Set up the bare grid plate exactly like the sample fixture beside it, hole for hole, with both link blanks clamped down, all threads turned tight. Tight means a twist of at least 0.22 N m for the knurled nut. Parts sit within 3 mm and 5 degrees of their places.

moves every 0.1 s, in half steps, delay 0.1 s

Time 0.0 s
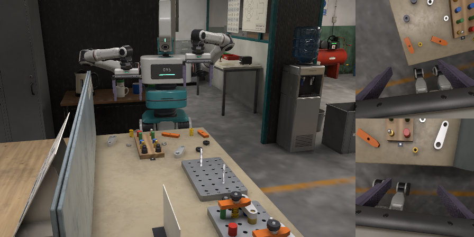C518 R431612688500600500401500489128e368558726 L527591678500600500401500489128e572537736

hold
R515494492
R537484482
R562472468
R582462457
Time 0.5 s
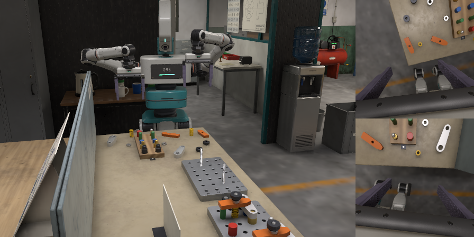C518 R436610685500600500401500489128e371556724 L527591678500600500401500489128e572537736

R580462458
R562472468
R537484482e538484488
R513494492
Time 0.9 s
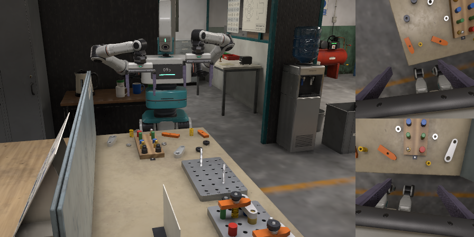C518 R452603677500600501401500489128e388551715 L527591678500600500401500489128e572537736

hold
hold
hold
B500500502
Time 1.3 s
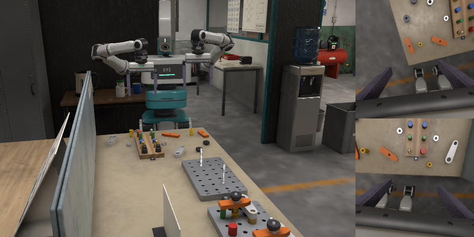C518 R453602677500600500401500489128e390549715 L527591678500600500401500489128e572537736

B500500508
B500500516
B500500524
R502500500 L502500500 B500500531
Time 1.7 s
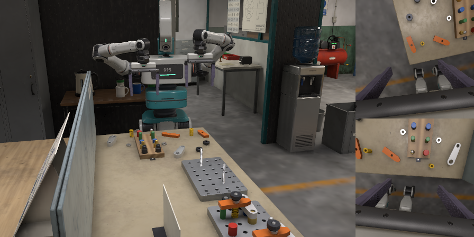C518 R457602676500600500401500486128e391549712 L531591679500600500401500485128e573537739

R502500500 B500500538
R502500500 L502500500 B500500545
R502500500 B500500552
B500500558
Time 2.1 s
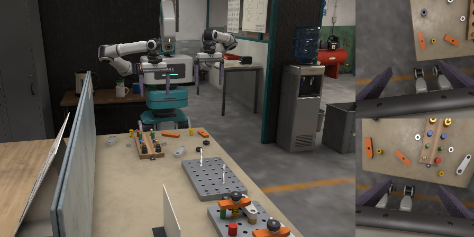C518 R472602674500600500404500473128e402549703 L545591687500600500404500473128e579537750

B500500563
L502500502 B500500568
B500500572
R502500500 B500500575
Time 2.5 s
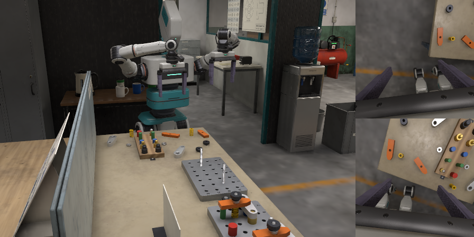C518 R497602675500600500411500455128e421549689 L566591702500600500411500454128e587537770

B500500578
B500500580
B500500581
B500500581
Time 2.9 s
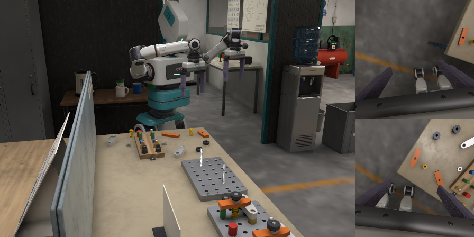C518 R526602683500600500425500434128e448549679 L586591726500600500425500434128e590537797

B500500581
B500500580
B500500578
B500500576
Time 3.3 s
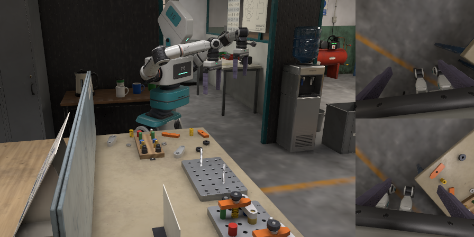C518 R552602697500600500443500418128e478549675 L600591755500600500444500417128e586537824

B500500572
B500500568
B500500563
B500500558
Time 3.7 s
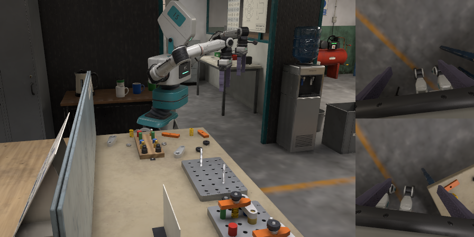C518 R572602716500600500463500407128e505549677 L606591782500600500463500407128e577537847

B500500552
L500500498 B500500546
R498500498 B500500539
B500500532
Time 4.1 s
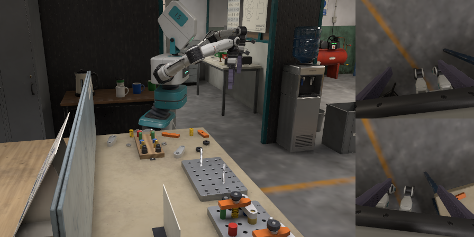C518 R583602731500600500477500403128e524549683 L607591801500600500478500403128e567537862

B500500524
L500500498 B500500516
R498500498 B500500508
L498500498 B502500503
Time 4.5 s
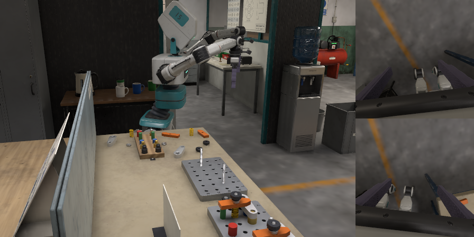C518 R587602738500600500484500401128e533549687 L606591810500600500484500401128e562537869

B508500500
R502500500 B516500500
B524500500
B532500500
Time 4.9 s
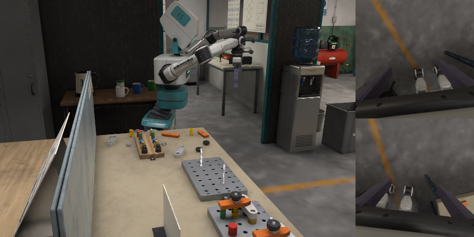C518 R591602737500600500484500401128e537549686 L610591809500600500484500401128e565537868

B540500500
B546500500
B552500500
B557500500
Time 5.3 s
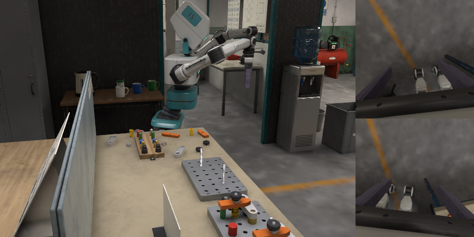C518 R610602734500600500484500401128e553549684 L628591806500600500484500401128e581537866

B562500501
B565500501
B567500500
B568500500
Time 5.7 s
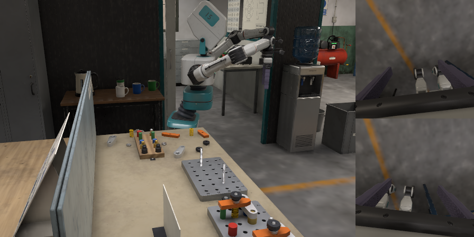C518 R637602730500600500484500401128e580549679 L656591802500600500485500401128e608537861

B569500500
B568500500
B566500500
B564500500
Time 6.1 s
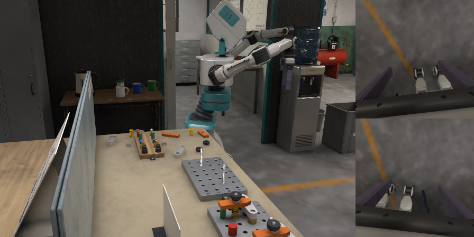C518 R668602725500600500484500401128e610549675 L686591797500600500485500401128e638537857

B560500500
B556500500
B550500501
B544500501
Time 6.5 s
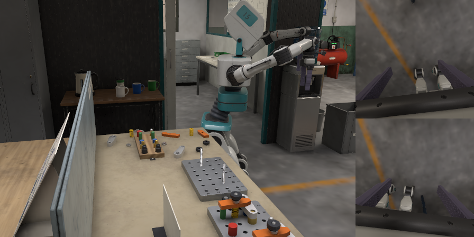C518 R693602721500600500484500401128e637549670 L712591793500600500485500401128e665537852

B537500500
B530500500
B522500500
B514500500
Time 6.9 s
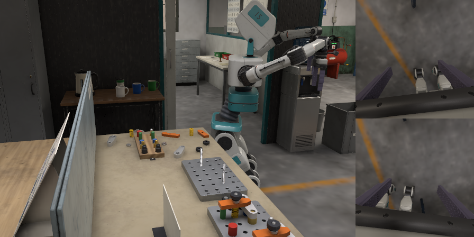C518 R709602718500600500484500401128e654549668 L728591791500600500485500401128e682537850

L498498500 B506500500
B502500498
B504500494
B508500489
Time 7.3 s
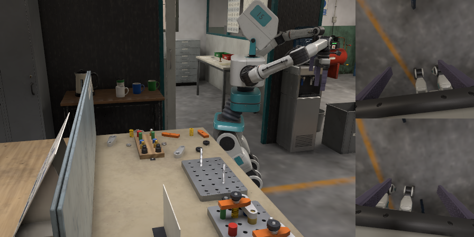C518 R711602718500600500484500401128e658549667 L730591790500600500484500401128e686537849

B511500485
B514500481
B517500477
B521499472
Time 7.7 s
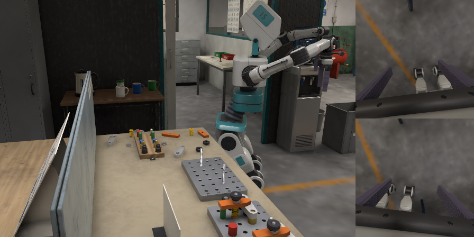C518 R713602711500600500479500402128e657549664 L736591782500600500479500402128e693537845

B524499468
B526499464
L500500498 B528499459
R498500500 B531499455
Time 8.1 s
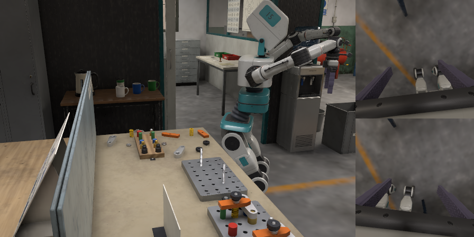C518 R717602698500600500469500405128e656549657 L747591766500600500469500405128e709537833

B534499452
R500500498 B537498449
B540498445
B542498442
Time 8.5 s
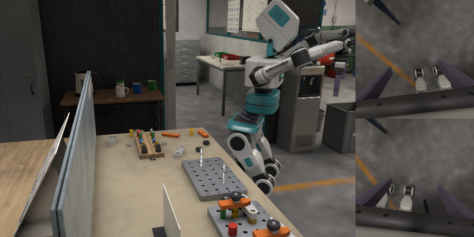C518 R718602678500600500455500411128e652549647 L759591741500600500455500411128e731537814

B544497438
B546497435
L498500498 B548497432
B550497430
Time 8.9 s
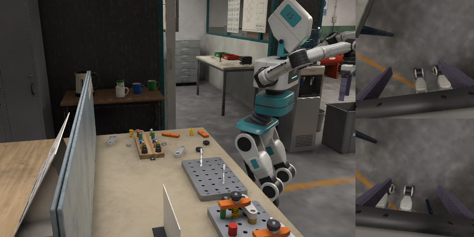C518 R716602653500600500438500421128e646549635 L768591706500600500438500421128e755537784

B552497428
L500500498 B553496425
B555496423
B556496421
